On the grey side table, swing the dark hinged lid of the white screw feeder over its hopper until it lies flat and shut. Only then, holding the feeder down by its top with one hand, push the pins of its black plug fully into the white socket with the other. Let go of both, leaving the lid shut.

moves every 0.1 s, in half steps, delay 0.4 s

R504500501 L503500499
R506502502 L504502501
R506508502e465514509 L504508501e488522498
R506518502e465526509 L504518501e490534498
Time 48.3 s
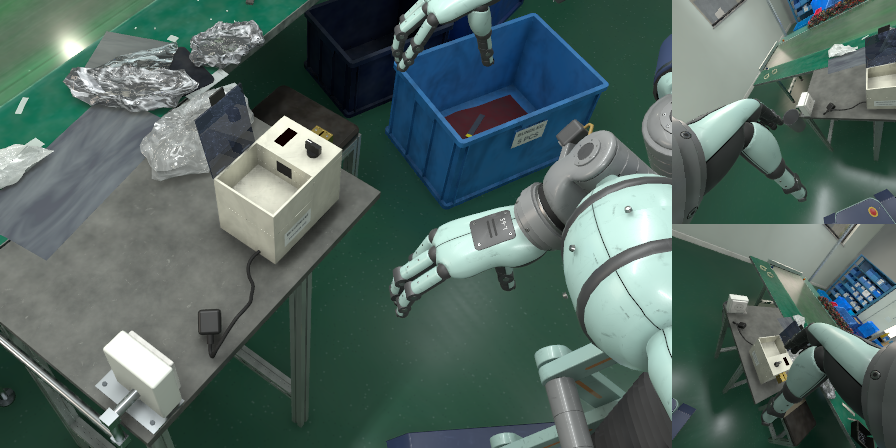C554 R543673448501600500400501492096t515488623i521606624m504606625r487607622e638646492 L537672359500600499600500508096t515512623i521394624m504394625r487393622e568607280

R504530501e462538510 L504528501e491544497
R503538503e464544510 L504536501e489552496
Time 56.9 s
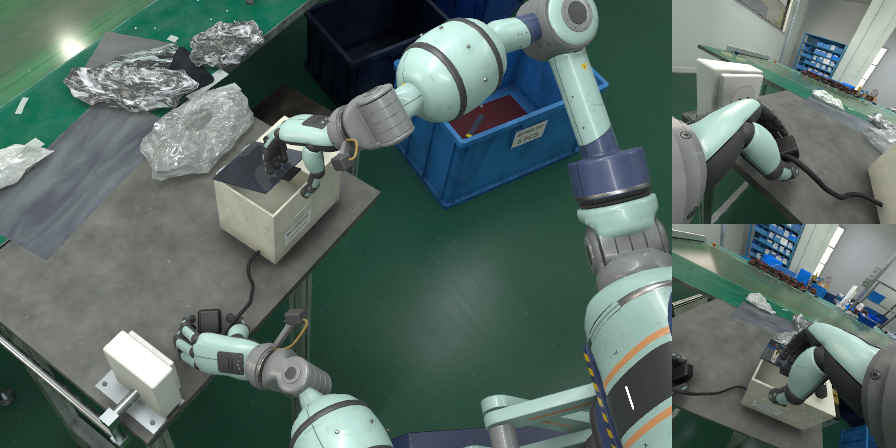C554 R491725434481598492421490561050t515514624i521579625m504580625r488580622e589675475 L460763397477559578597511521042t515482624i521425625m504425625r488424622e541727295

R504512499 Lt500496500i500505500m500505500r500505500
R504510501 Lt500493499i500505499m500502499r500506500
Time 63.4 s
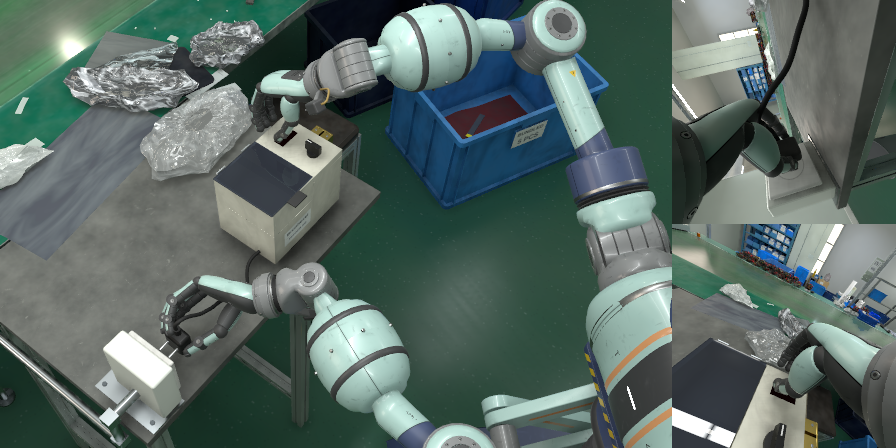C554 R480731469481598492421490561019t515530624i521564625m504565626r488565622e591691485 L450754385431539439567504426029t517477625i520433627m504433626r488448619e547729329

hold
Rt501491502
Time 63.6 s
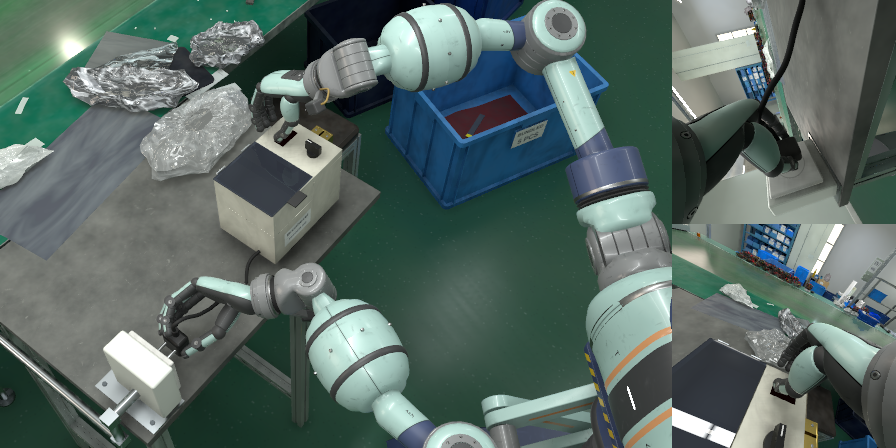C554 R481731469481598492421490561019t515531624i521564625m504565626r488565622e591691485 L450754385431539439567504426029t517477625i520433627m504433626r488448619e547729329

hold
L501500496
L498500493
Rt501490502 L496500492501500498500
L495502492
L493502489
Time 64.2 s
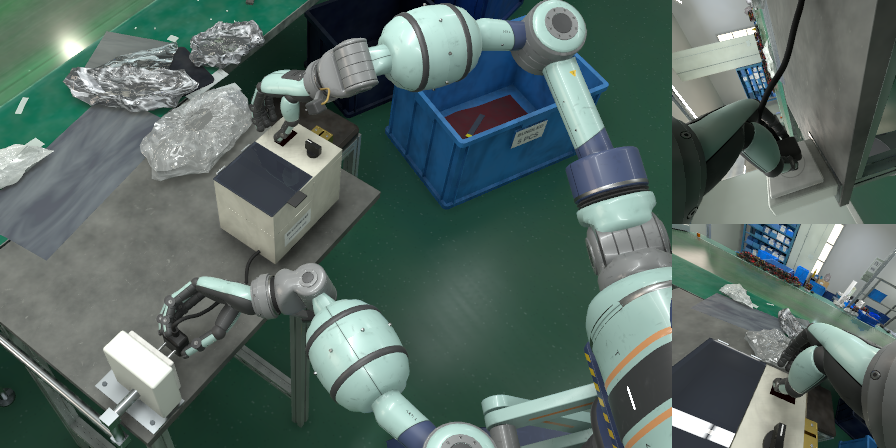C554 R481731469481598492421490561019t515530624i521564625m504565626r488565622e591691485 L450754385431539439567504426029t517477625i520433627m504433626r488448619e547729329

L492500486498500499500
Rt500490502 L491498484
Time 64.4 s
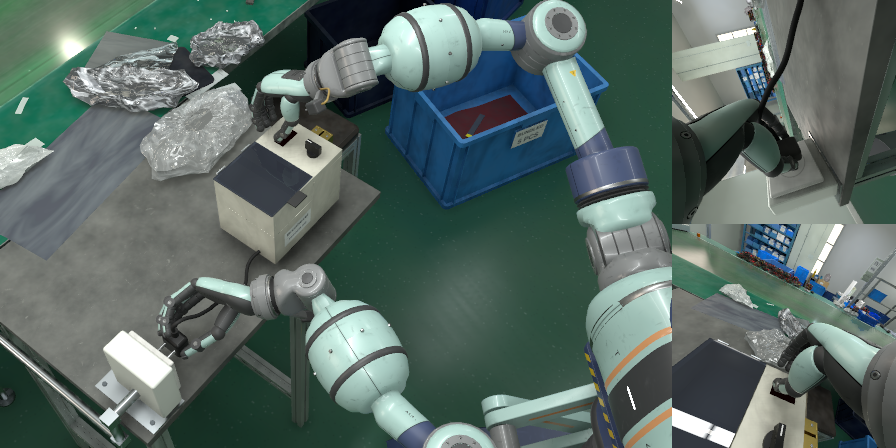C554 R481731469481598492421490561019t515530624i521564625m504565626r488565622e591691485 L449754385431539439567504426029t517477625i520433627m504433626r488448619e547729329

L490500481
Rt500489502 L489500479
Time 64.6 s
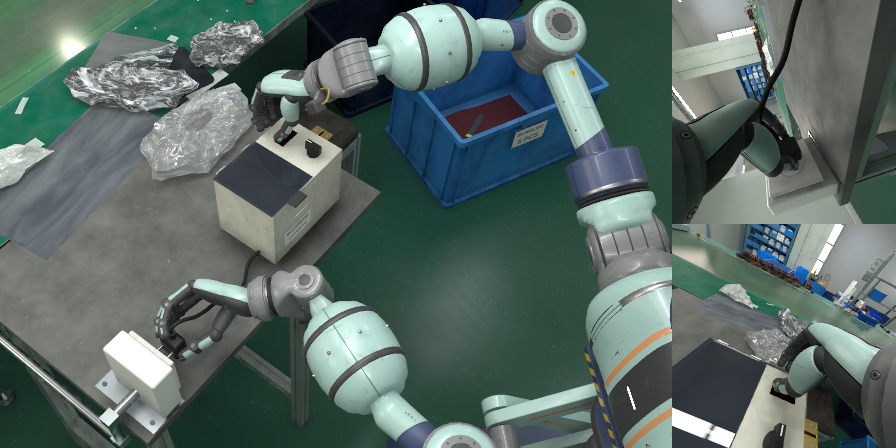C554 R481731469481598492421490561019t515530624i521564625m504565626r488565622e591691485 L448754384431539439568504426029t517477625i520433627m504433626r488449619e547729329

L490500479e501496504
Rt499489502 L492500482
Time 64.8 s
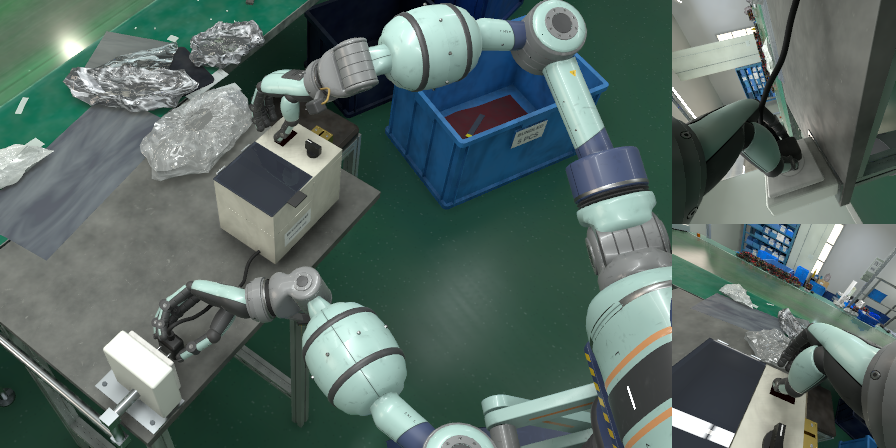C554 R481731469481598492421490561019t516530624i521564625m504565626r488565622e591691485 L448754384431539439567503426029t517477625i520433627m504433626r488449619e547729329

hold
Rt499488502
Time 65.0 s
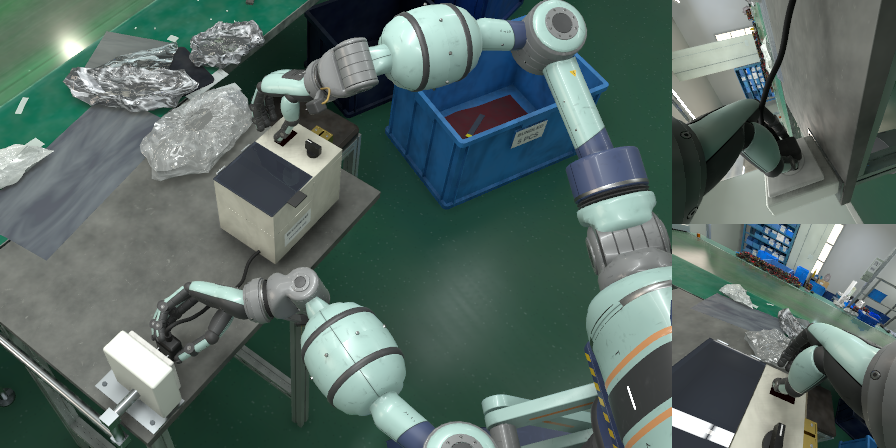C554 R481731469481598492421490561019t516530624i521564625m504565626r488565622e591691485 L447754383431539439567503426029t517477625i521433627m504433626r488448619e547728329

hold
hold
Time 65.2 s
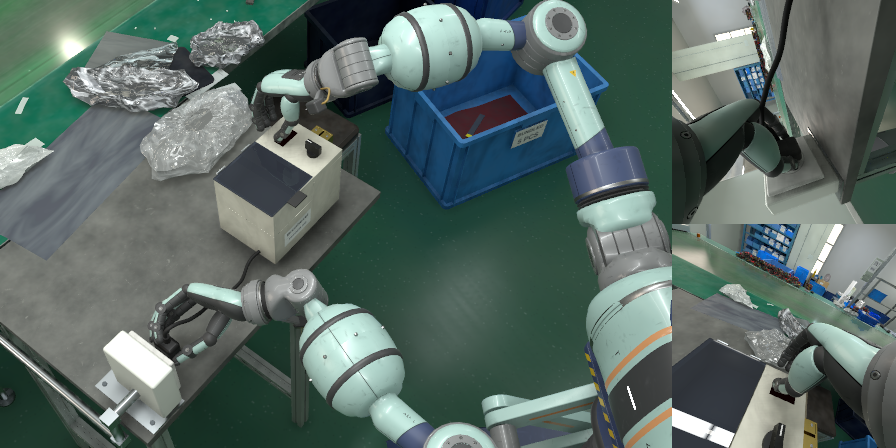C554 R481731469481598492421490561019t516531624i521564625m504565626r488565622e591692485 L447754382431539438567502426029t517477625i521433627m504433626r488448619e547727329

L493500485
Rt499488501 L492500482
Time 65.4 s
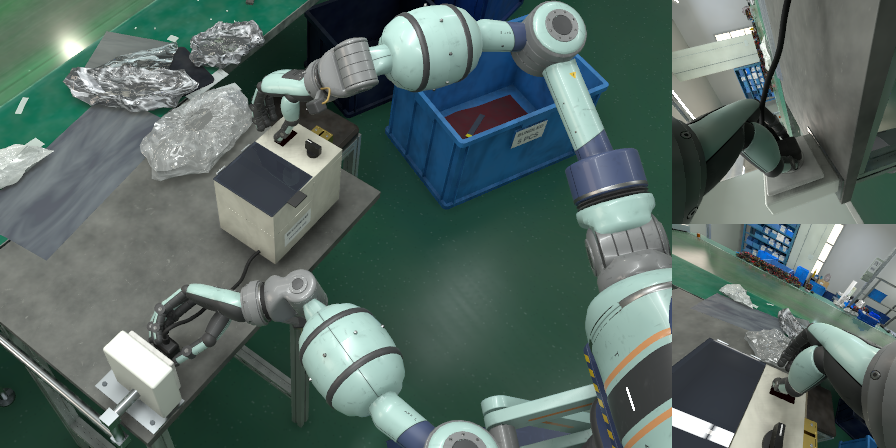C554 R481731469481598492421489561019t516530624i521564625m504565626r488565622e591692485 L446754382431539438568502426029t517477625i521433627m504433626r488448619e547727329

Rt498488501 L489500479e502502505
L486500474e499498502
L482498468e500502500
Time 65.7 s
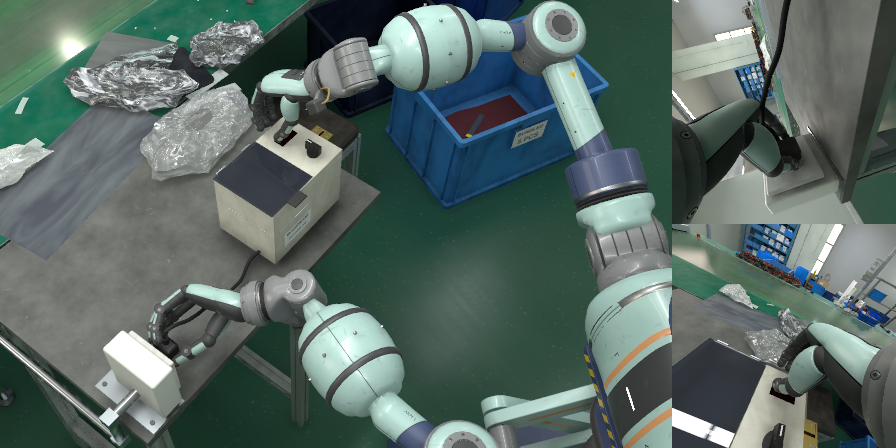C554 R481731469481598492421489561019t516530624i521564625m504565626r488565622e591692485 L446754382431539438568502426029t517478625i521433627m504433626r488448619e547727329

Rt498488502 L479500465e498508499
L476500461e498508499
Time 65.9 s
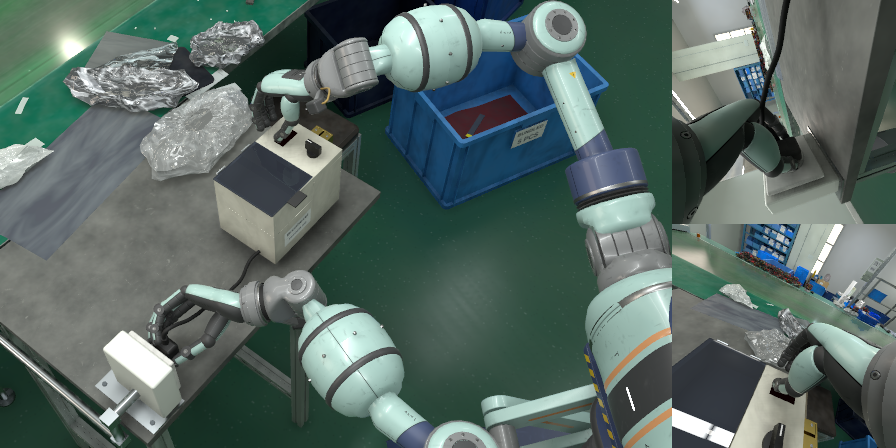C554 R481731469481598492421490561020t516530624i521564625m504565626r488565622e591691485 L446754382431539439567502426029t517478625i521433627m504434626r488448618e547726328

Rt497488502e480496491 L473500458e499504497
L471500456
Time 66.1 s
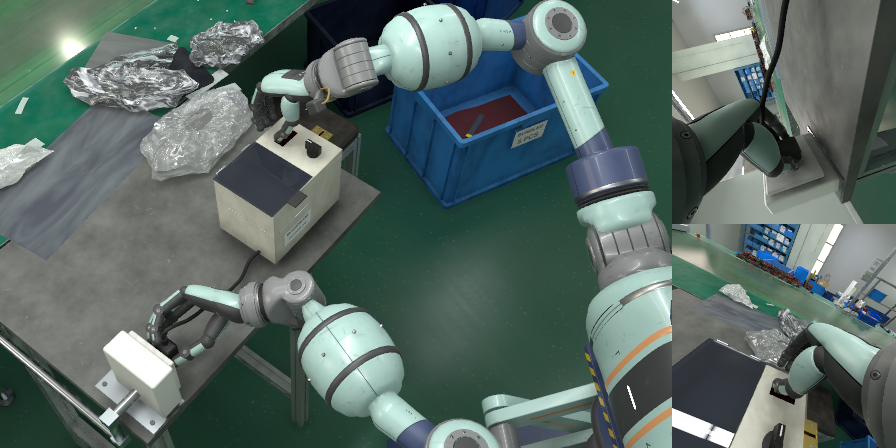C554 R481732469480598492421489561020t516530624i521564625m504565626r488565622e591691485 L446754381431539439567502426029t517477625i521433627m504433626r488448619e547725328

Rt496488502 L470500453
hold
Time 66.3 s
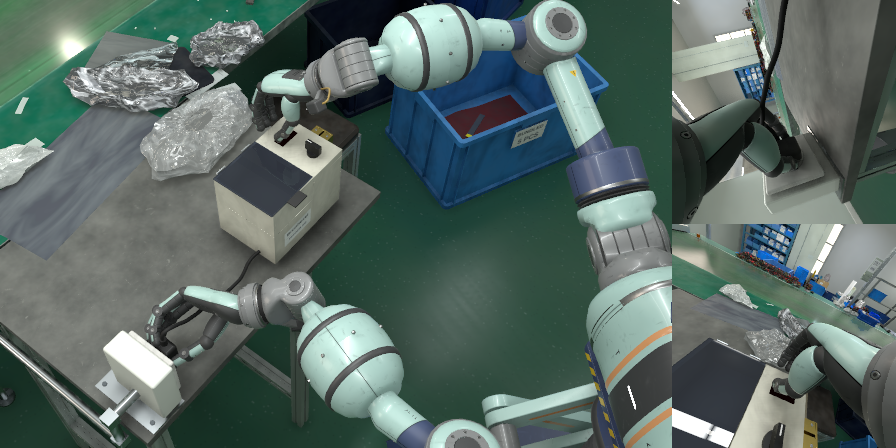C554 R481731469480598492421489561020t516530624i521564625m504565626r488565622e591691485 L445754381431539439567502426029t518478625i521433627m504434626r488449618e546724328

Rt495488502
hold
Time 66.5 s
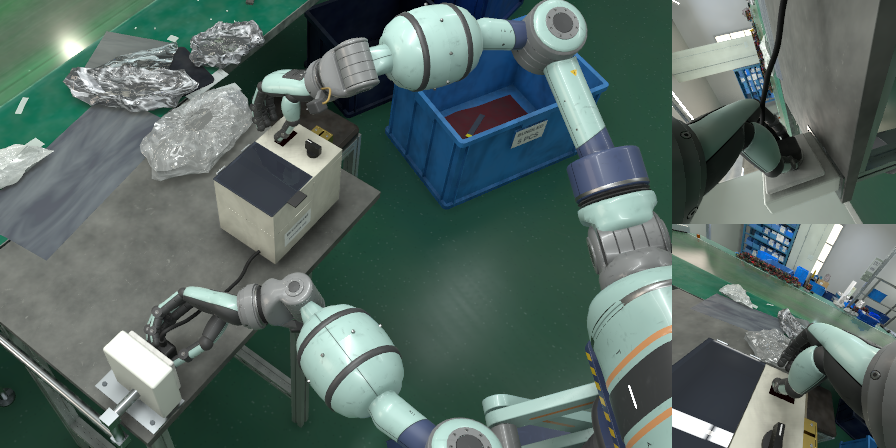C554 R481732469480598491421489561019t517530624i521564625m504565626r488565622e591691485 L445754381431539439567502426029t518477625i521433627m504434626r488449619e547723328

Rt494488502
L470500453
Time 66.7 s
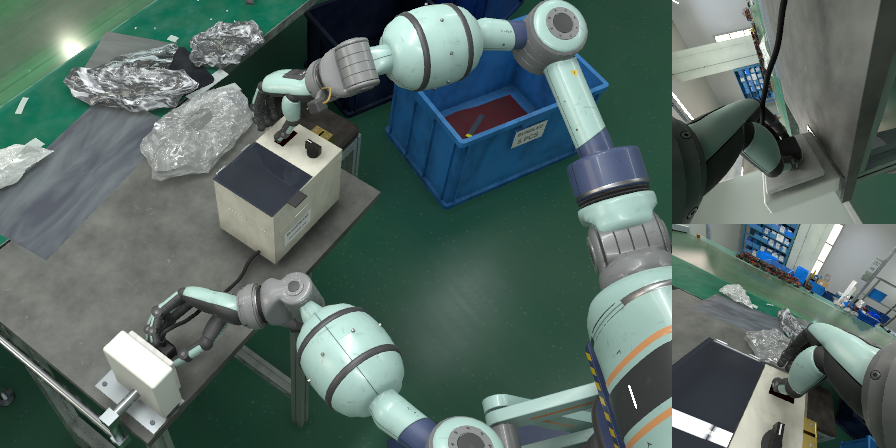C554 R481731469480598491421489561019t517530624i521564625m504565626r488565622e591691485 L445754381431540439567502426029t518477625i521433627m504433626r488449619e546723328

L468500452
L467500450
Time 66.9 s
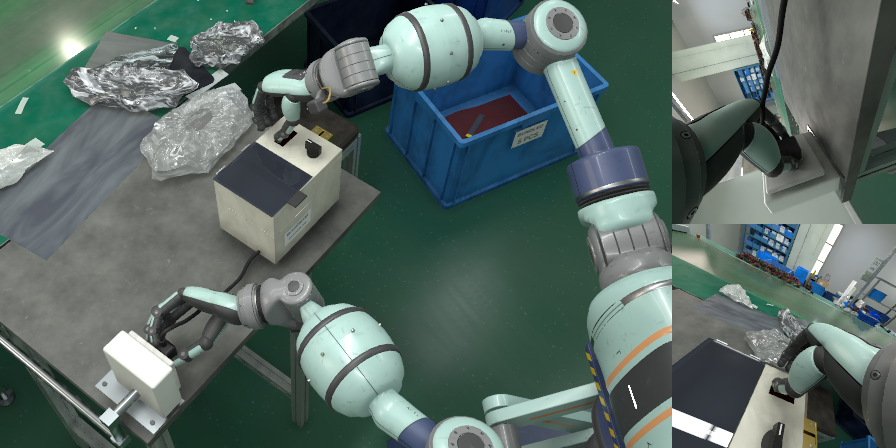C554 R481731469480598491421489561019t517530624i521564625m504565626r488565622e591691485 L445754381431540439567502426029t518477625i521433627m504433626r488449619e547723328

Rt494487501 L464500447
Rt493487501 L462500441
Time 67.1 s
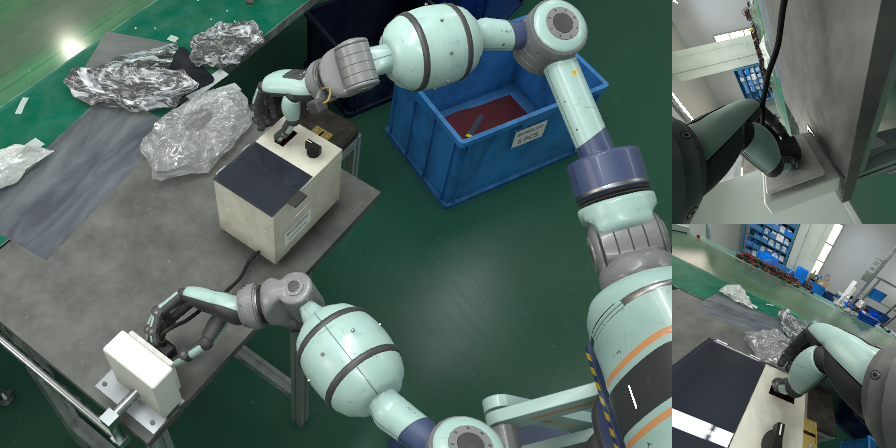C554 R481731469480598491421489561019t516530624i521564625m504565626r488565622e591691485 L445754381431540439567502426029t518477625i521433627m504433626r488449619e547723328

L460500441
L459500438
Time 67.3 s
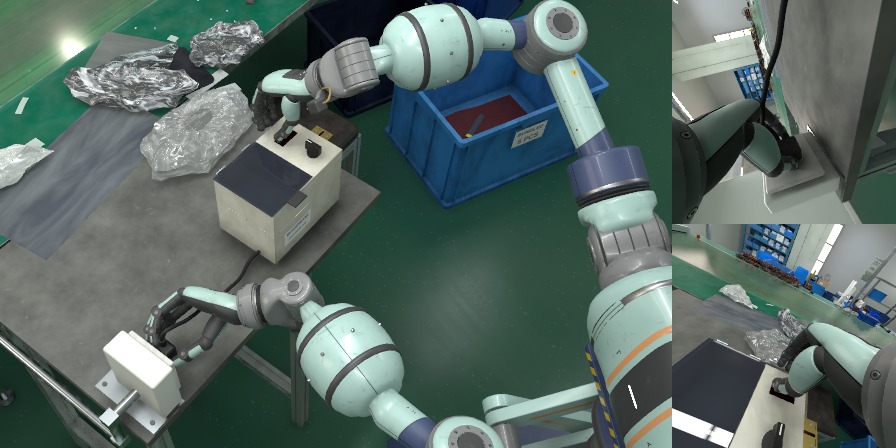C554 R481731469480598491421489561019t516530624i521564625m504565626r488565622e591691485 L445754381431540439567502426029t518477625i521433627m504433626r488449619e547723328

hold
hold
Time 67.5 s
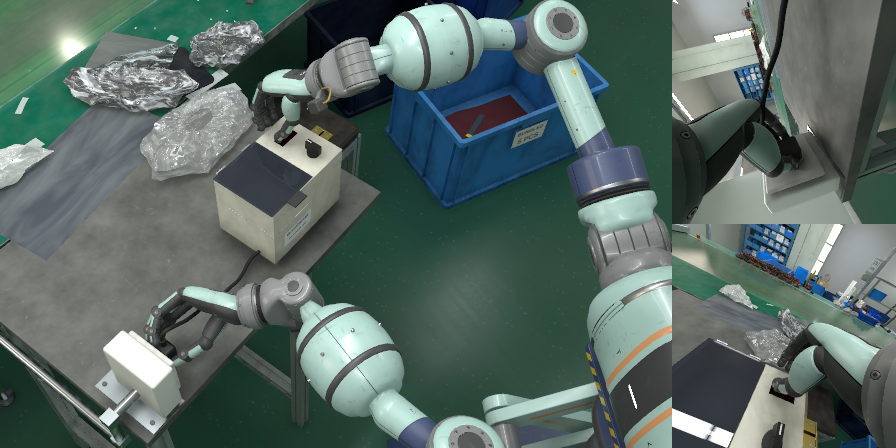C554 R481731469480598491421489561020t516529624i521564625m504565626r488565622e591691485 L445754381431540439567502426029t519477625i521433627m504433626r489449619e547723328

Rt494490501 L465502449t501469490i499519494m500511496
R498520499t494491501 L474502461t500497500i500502500m500501500
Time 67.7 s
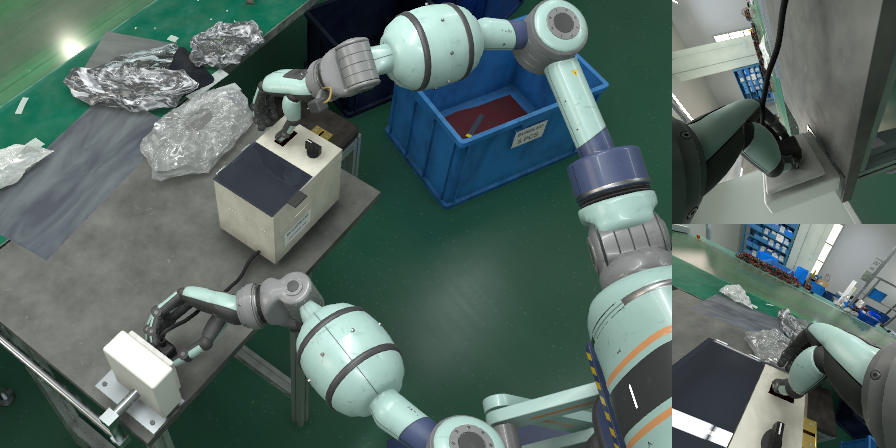C554 R481731469480598491421489561021t516528624i521564625m504565626r488565622e591691485 L445754381431540439567501426029t519477625i521433627m504433626r489449619e547723328

Rt494492501 L485502476t500501500i500499500m500499500
L498502489r500499500
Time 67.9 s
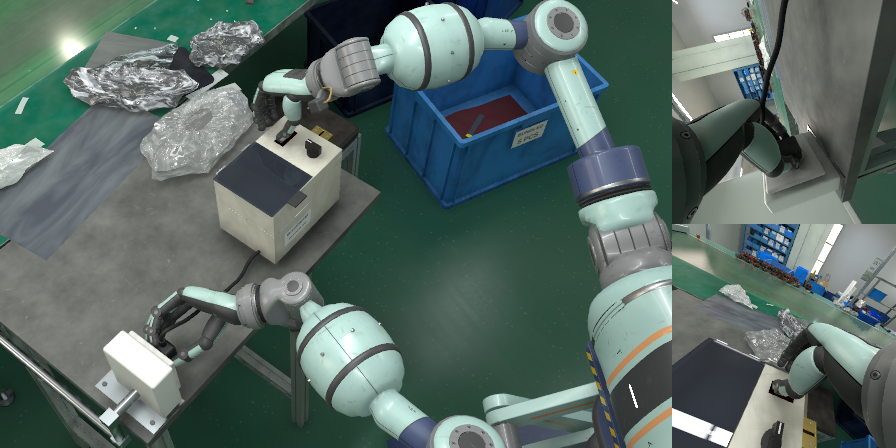C554 R481731469480598491421489561022t515527624i521564625m504565626r488565622e591691485 L445753381432540439567501426029t519477625i521433627m504433626r489449619e547723328

Rt496493501 L503502497t499501500i500500499r500498500
Rt498494502 L508502503i500500499m500500499r500498500
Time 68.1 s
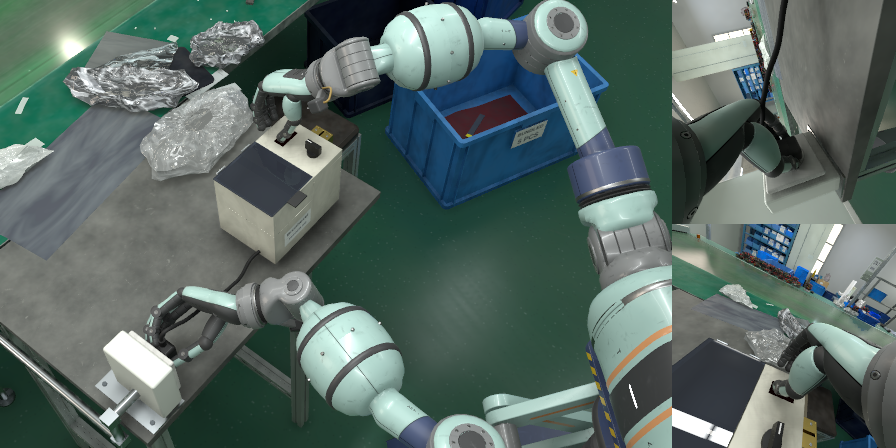C554 R481731469480598491421490561023t514527624i521564625m504565626r488565622e591691485 L445753381432539438568502426031t519478625i521432627m504432627r489449619e547723329

Rt499495502 L509502505t500505500i499496500m500496500r500495500
Lt498505500i499494499m500494499r500488502
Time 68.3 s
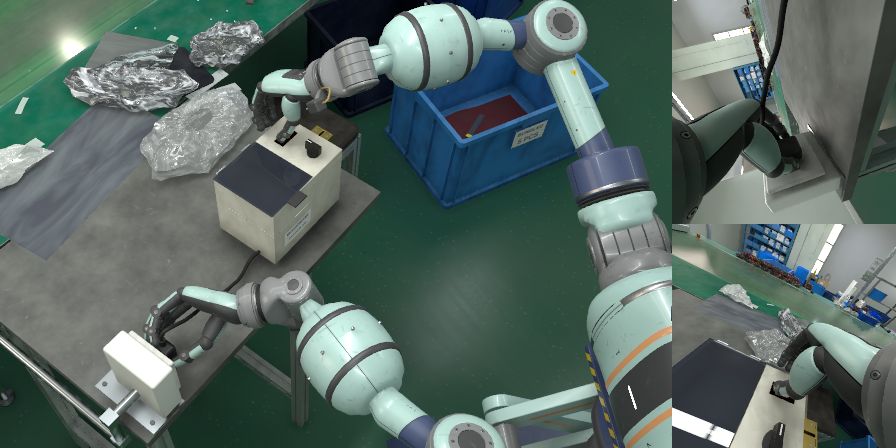C554 R481731469481598491421490561023t512527624i521564625m504565626r488565622e591691485 L445753381432539438568502427033t519478624i521430627m504431627r489448619e547723329

R503522503t500495501 L508500507t497505500i500493499m500492499r499482503
Rt501495501 L510500508500504500500t497502500i500496499m500496499
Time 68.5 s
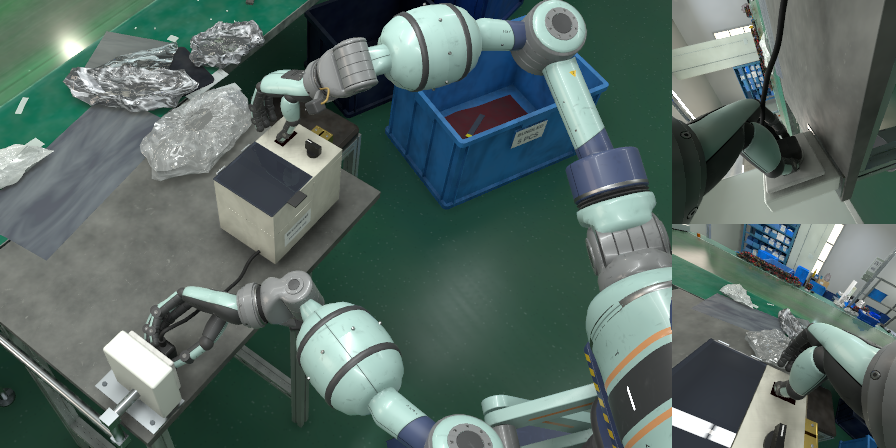C554 R480731469481598492421490561023t512527624i521564625m504565626r488565622e591691485 L445754381432539438568503427034t519480625i521430626m504431627r489447619e547723329

L513500516500508500500t498499500r499488501
Rt502496500 L517498519500508500500i500501500e501518503
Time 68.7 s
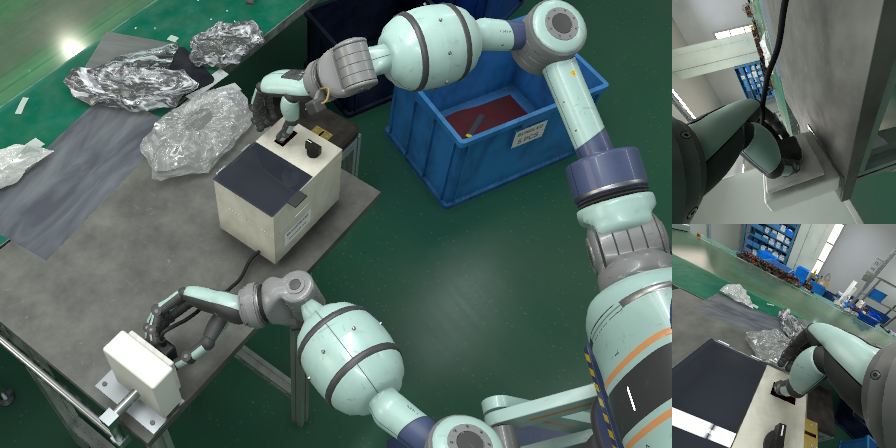C554 R481731469481598492421490561022t512528625i521564625m504565626r488565622e591691485 L446754381432539438568503427043t518483625i520425626m504426626r488439620e547723329

Rt503496500 L517498523500510500500e502514505
L513500524500514500500e501510504
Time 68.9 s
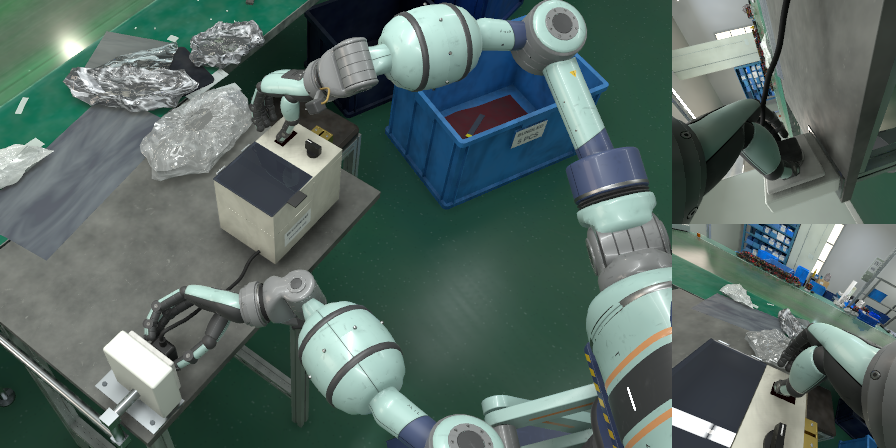C554 R481731469481598492421490561022t512528625i521564625m504565626r488565622e591691485 L447753382431539439567503426047t516485625i521423625m504423626r488429621e547723329

Rt503497501e478498490 L502498524499516502500e505512510
Rt503497501 L494496523500514500500
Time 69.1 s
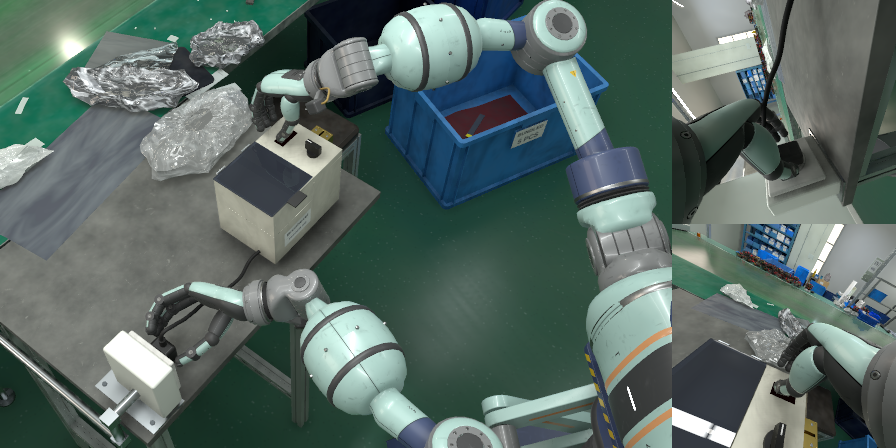C554 R481731469481598492421490561022t512528625i521564625m504565626r488565622e591691485 L448753385429539442564503423045t515483625i521423625m504423625r487424622e546723328

Rt503497501 L491496520500512500500
Rt504498501 L495504515500510500500
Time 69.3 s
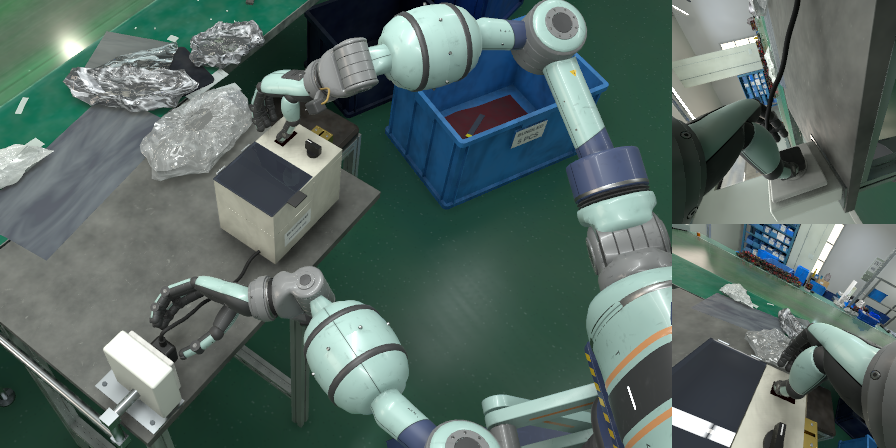C554 R481731469481598492421490561022t513528624i521564625m504565626r488565622e591692485 L449753387426539445561503421045t515483625i521424625m504423625r487423622e546723327

Rt505498501 L497500508500508500500
hold
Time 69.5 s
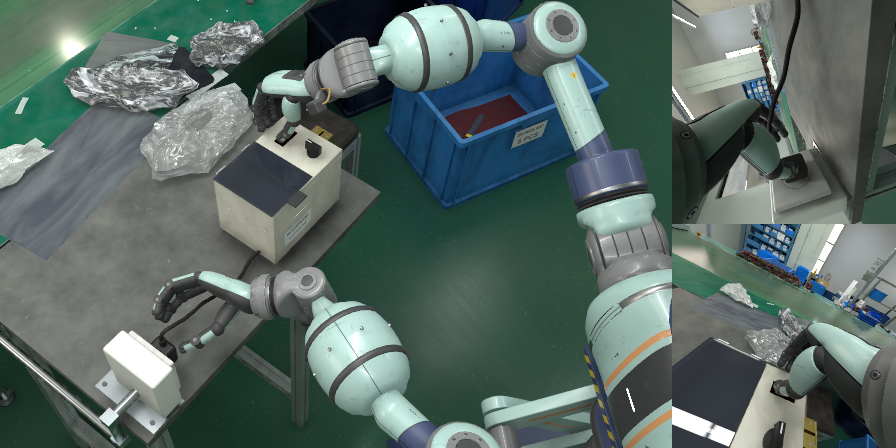C554 R481731469481598492421490561022t513527624i521564625m504565626r488565622e591691485 L448752390423538449557504418045t515483625i521424625m504423625r487423622e546723327

Rt505499501
hold
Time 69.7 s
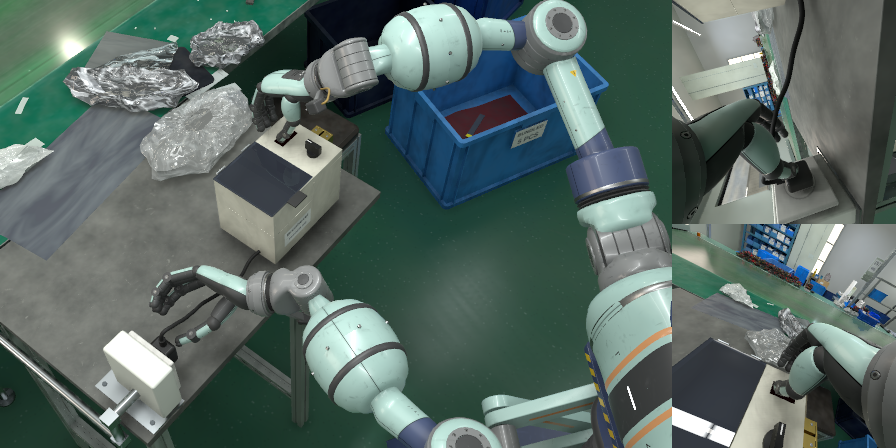C554 R481731469481598492421490561022t513528624i521564625m504565626r488565622e591691485 L447752391421538451554504416045t515483625i521424625m504423625r487423622e547723328

Rt506499501
hold
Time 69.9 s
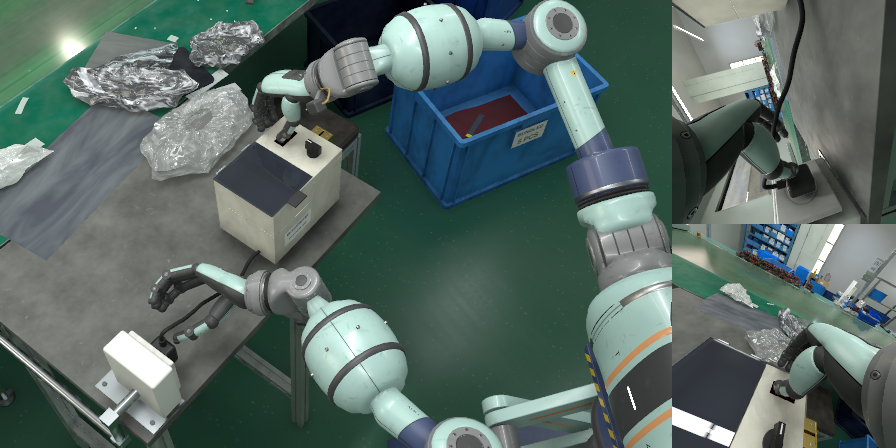C554 R481731469481598492421490561022t513528624i521564625m504565626r488565622e591691485 L447752392421539453552504415045t515483625i521424625m504423625r487423622e547723328

Rt506500501 L501502498
L501504498
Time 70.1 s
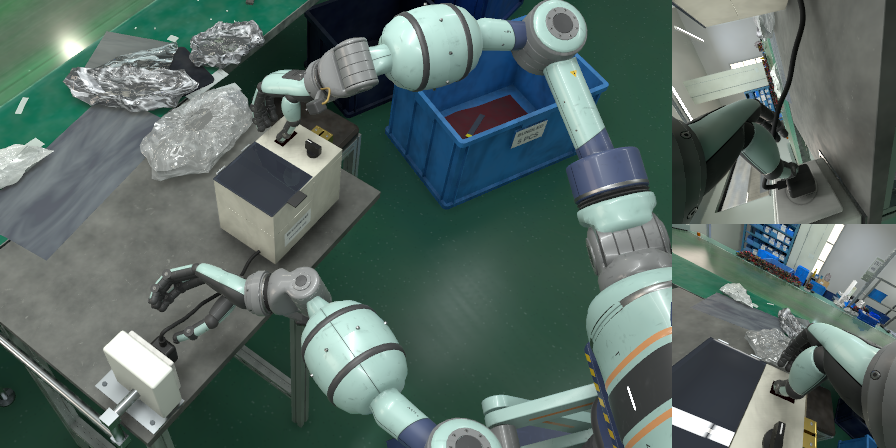C554 R481731469481598492421490561021t514528624i521564625m504565626r488565622e591691485 L447752392421539453552504415045t515483625i521424625m504423625r487423622e547723328

hold
hold
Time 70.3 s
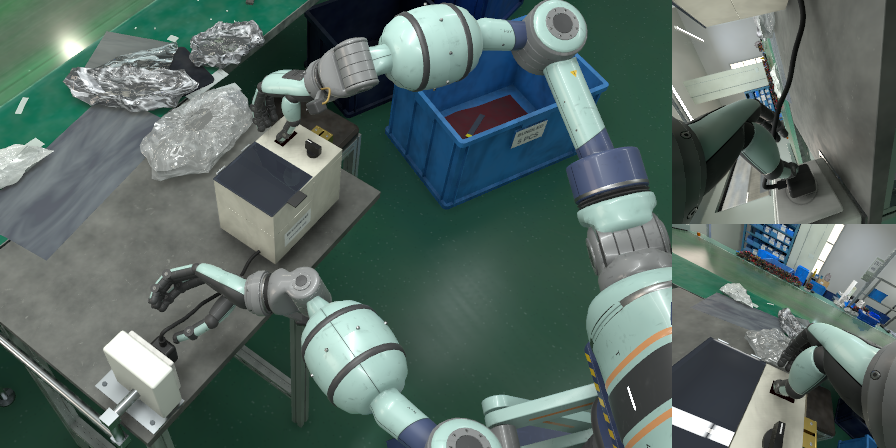C554 R481731469481598492421490561021t515529624i521564625m504565626r488565622e591691485 L447752392421539453552504415045t515483625i521424625m504423625r487423622e547723328

Rt501498501
Rt500497501
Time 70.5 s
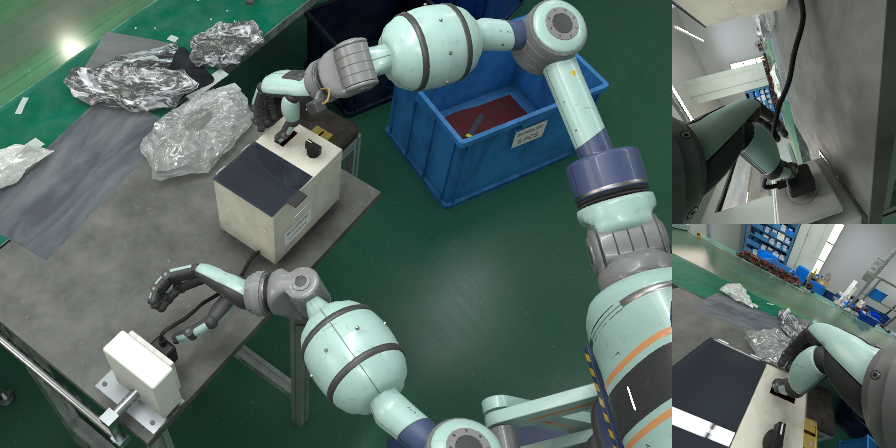C554 R481731469481598492421490561020t517530624i521564625m504565626r488565622e591691485 L446752392421539453552504415045t515483625i521424625m504423625r487423622e547723328

R501518503t499497501 L501500498
Rt498496501 L499500496
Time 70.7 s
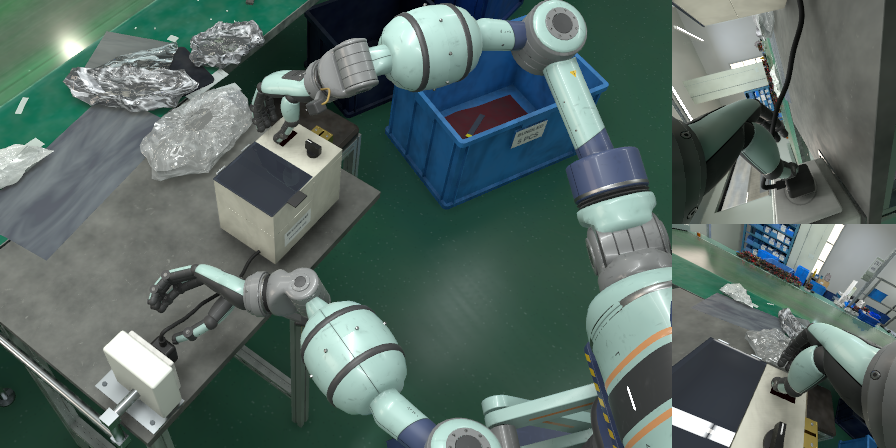C554 R481732469481598492421490561019t519531624i521564625m504565626r488565622e591691485 L446753392421539453552504415045t515483625i521424625m504423625r487423622e547723328

Rt497496501 L498502493
Rt496496501 L497502490
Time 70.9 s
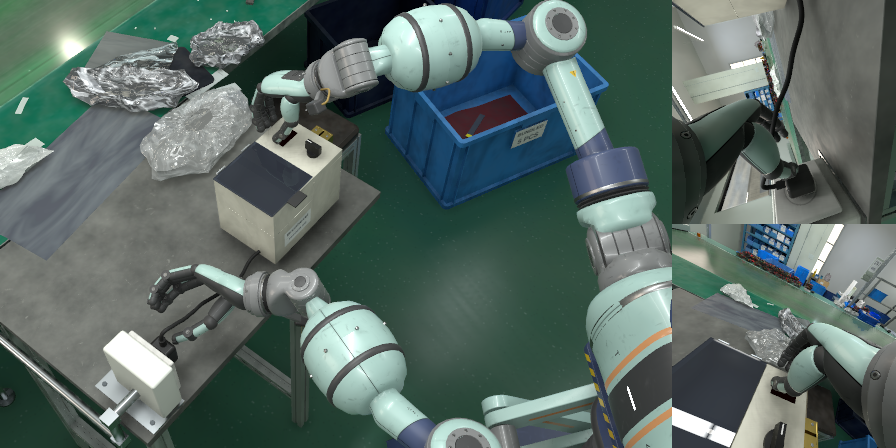C554 R481732469481598492421490561018t519531624i521564625m504565626r488565622e591691485 L446753392421539453552504415045t515483625i521424625m504423625r487423622e547723328

Rt496495501 L496502488
Rt496495501 L493500485
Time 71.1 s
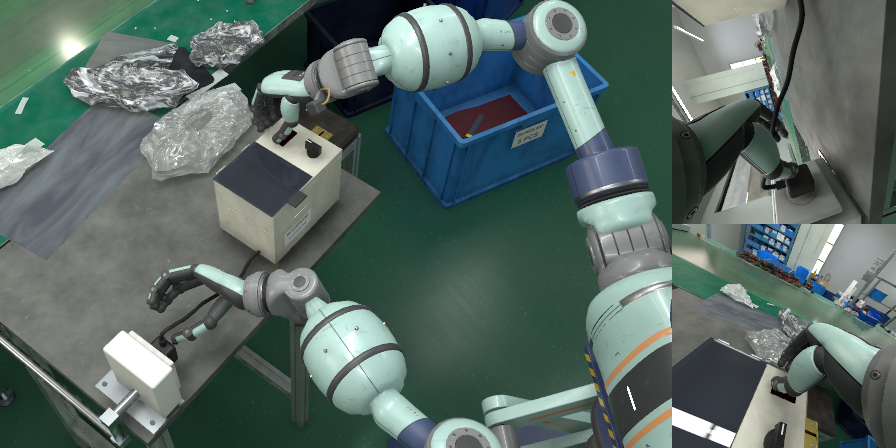C554 R481732469481598491421490561018t519531624i521564625m504565626r488565622e591691485 L446752392421539453552504415045t515483625i521424625m504423625r487423622e547723328

Rt495495501 L489502479
Rt494494501 L484502473
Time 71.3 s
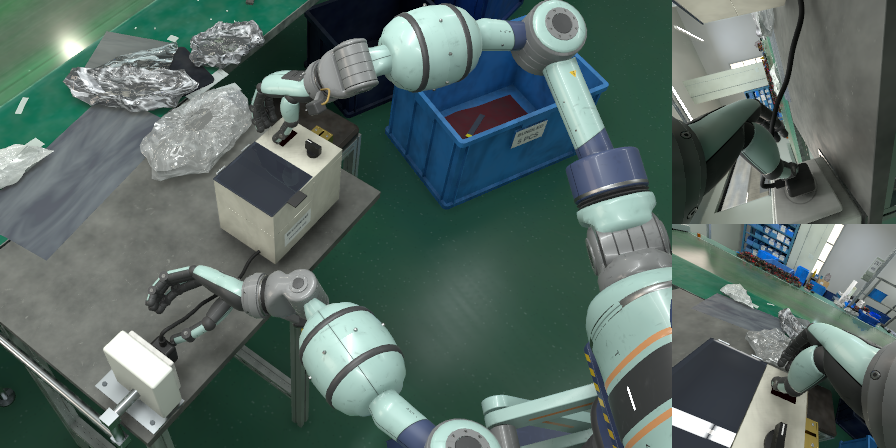C554 R481732468481598491421490561018t518531624i521564625m504565626r488565622e591691485 L446753391421539453552504415045t515483624i521424625m504423625r487423622e546723328

Rt493494501 L479504469t498501500
L474504465498498499500t496502500
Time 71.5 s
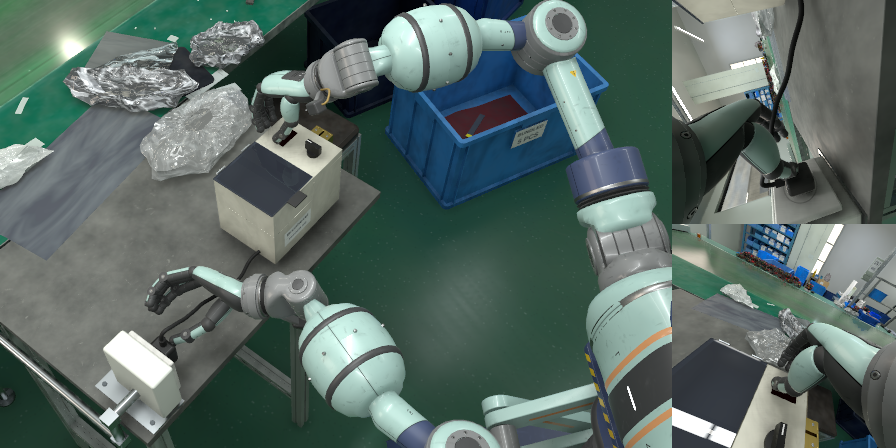C554 R481732469480598491421490561018t518531624i521564625m504565626r488565622e591691485 L445752391420539453552504415044t517482624i521424625m504423625r487423622e546723327

Rt492493501 L473506463t495503501e501510504
Rt491493501 L472508460t494504501e499504502
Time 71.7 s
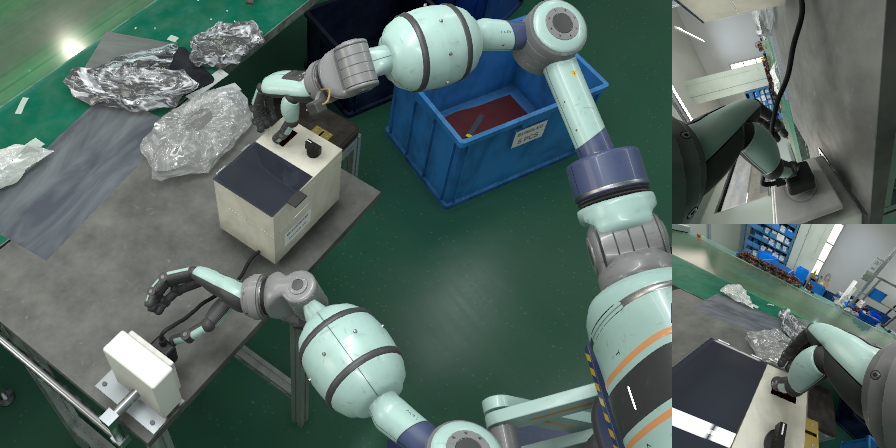C554 R481732469480598491421490561018t519531624i521564625m504565626r488565622e591691485 L445752390421539453552504415042t518481624i521424625m504423625r487423622e546723327

Rt491492501 L470508459t493505502e499512497
Rt491492501 Lt491506502e499520497
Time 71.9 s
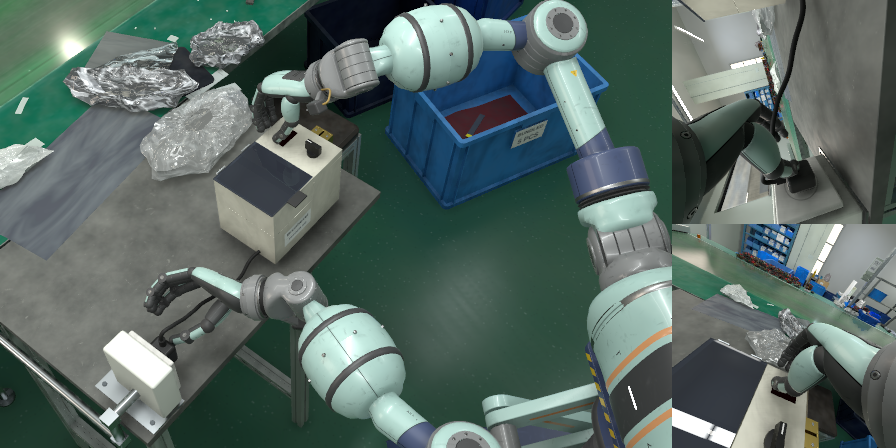C554 R481732469480598491421489561018t518531624i521564625m504565626r488565622e591691485 L445752390421539453552503415041t519480623i521424625m504423625r487423622e546723327

Rt490492501 Lt490508502
hold
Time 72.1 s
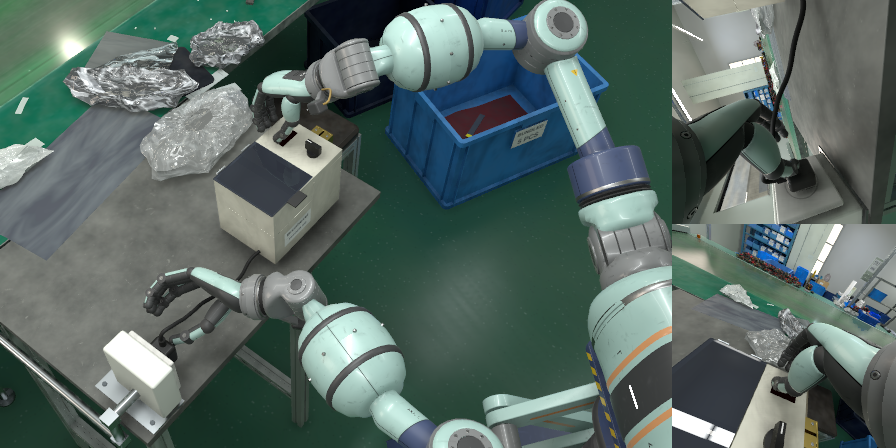C554 R481731469480598491421489561019t517531624i521564625m504565626r488565622e591691485 L445752390421539453553503415041t520479623i521424625m504423625r487423622e546721327

Rt491492500 Lt489509501
L468508459t488510501
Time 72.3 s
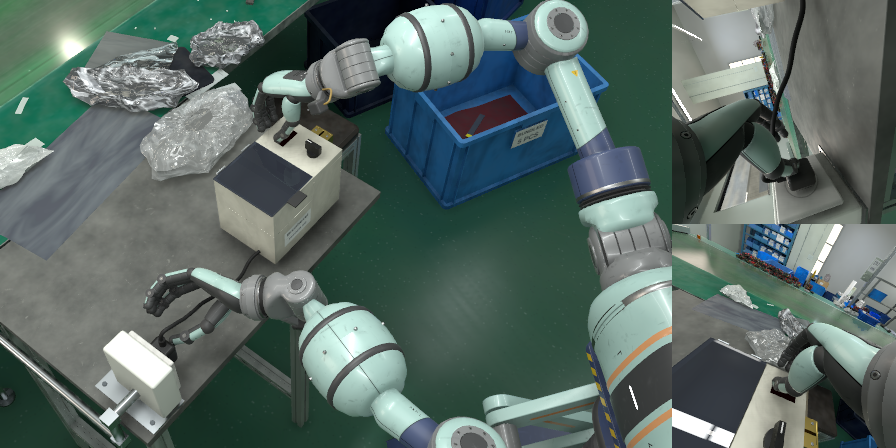C554 R481731469480598491421489561019t516531624i521564625m504565626r488565622e591691485 L445752390421539453553503415040t519478624i521424625m504423625r487423622e546721327

Rt493492500 L465508455t487511500
Rt494492501 L464508453t487511500
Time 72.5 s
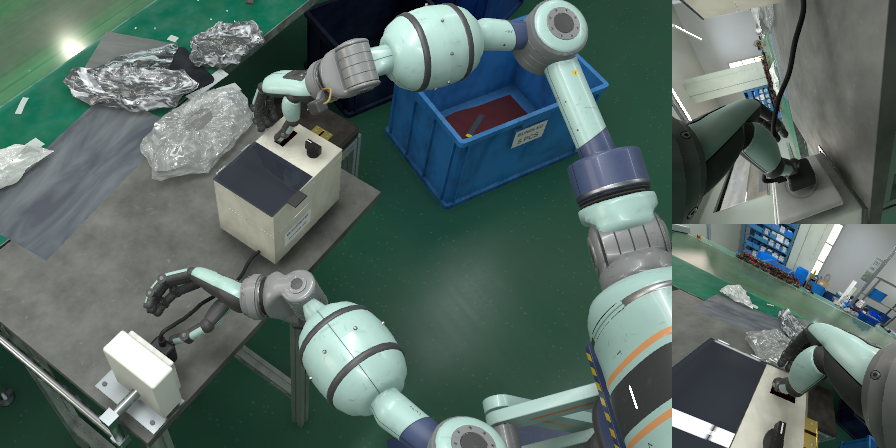C554 R481731469480598491421489561019t515531624i521564625m504565626r488565622e591691485 L445752390421539453553503415040t519479624i521424625m504423625r487423622e546721327

L461508450t486512500
L460508447
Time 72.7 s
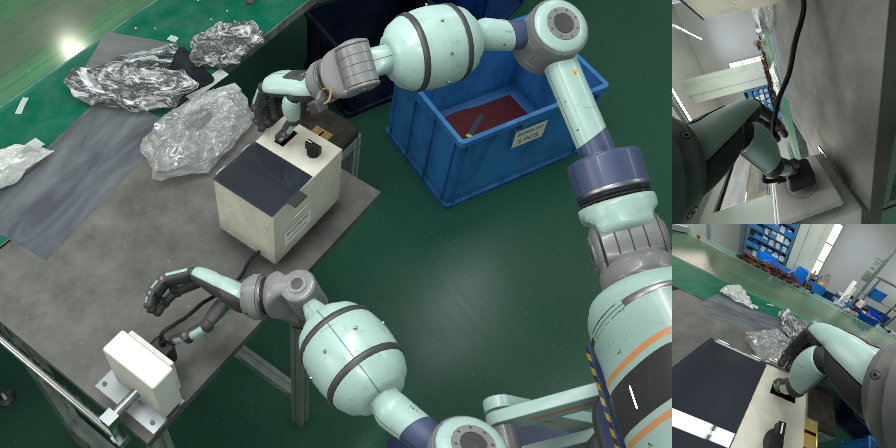C554 R481731469480598491421489561020t514530624i521564625m504565626r488565622e591691485 L445752390421539453553503415040t519479624i521424625m504423625r487423622e546721327

Rt496493501 L458508444t485513500
L459508443t484513500
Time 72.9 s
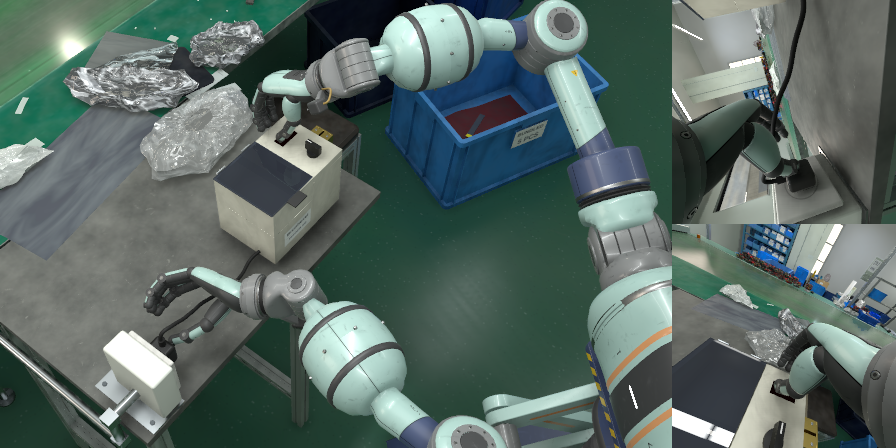C554 R481731469480598491421489561020t513529624i521564625m504565626r488565622e591691485 L445752390421539453553503415041t518479624i521424625m504423625r487423622e546721327

Rt497493501 Lt483514500
hold
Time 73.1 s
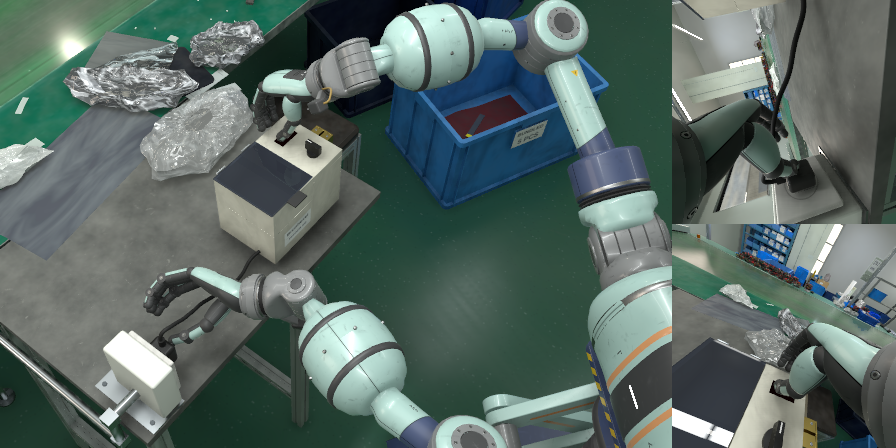C554 R481731469480598491421489561020t513529624i521564625m504565626r488565622e591691485 L445752390421540453553503415041t518480624i521424625m504423625r487423622e546721327

Rt498494501 Lt483515499
Rt499494501 L458506444t482516499
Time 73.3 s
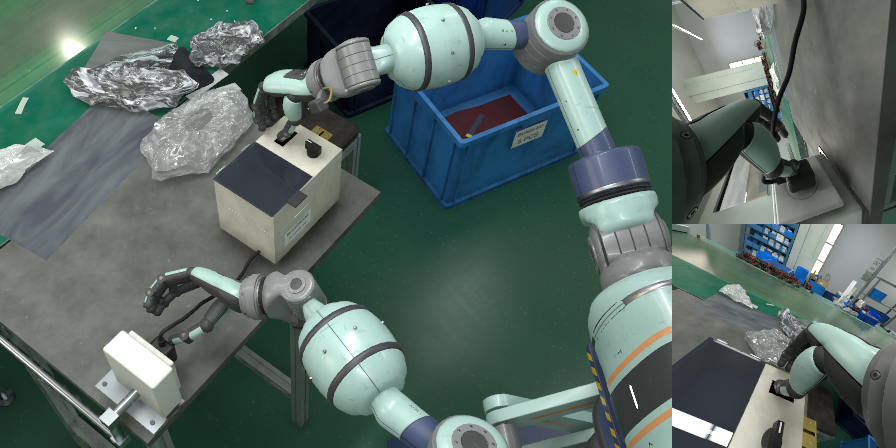C554 R481731469480598491421489561021t513529624i521564625m504565626r488565622e591691485 L445752390421540453553503415041t518479624i521424625m504423625r487423622e546721327

R496520499 L461506450t482517499
Rt500495502 L470506459t481517499
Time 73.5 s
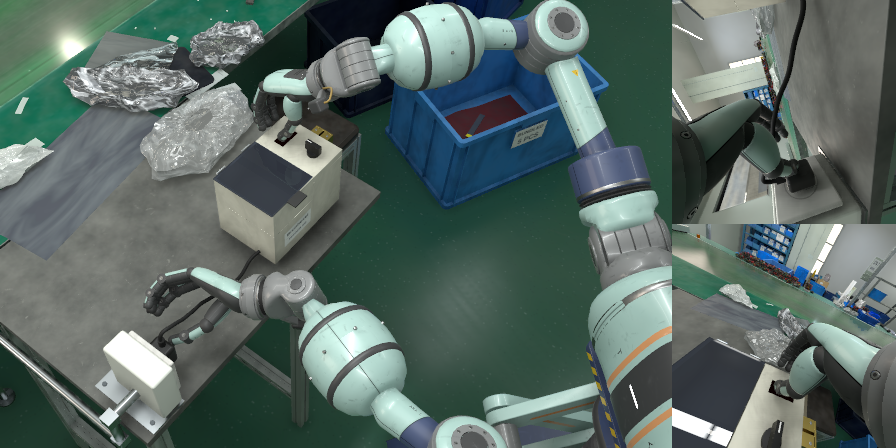C554 R481731469480598491421490561021t512529624i521564625m504565626r488565622e591691485 L445752390421540453553503415041t518479624i521424625m504423625r487423622e546721327

L481506472
Rt501496502 L493504485
